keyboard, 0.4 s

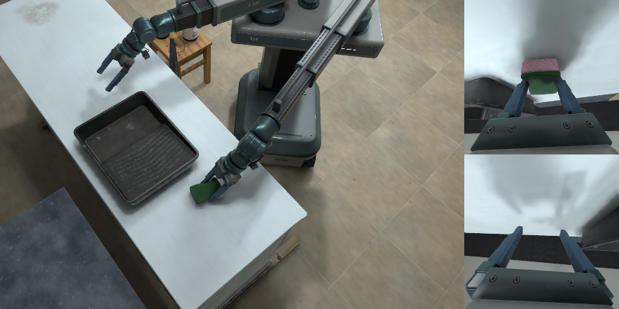R -399 1065 862, -66 67 -36, 48 0 -88, 80. L -15 1104 454, -51 83 -24, 43 1 -90, 51. Camera 1921, 5 88 47, 100 -6 0

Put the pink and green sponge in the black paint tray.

R> a1 L> a11 r1 w7 x2
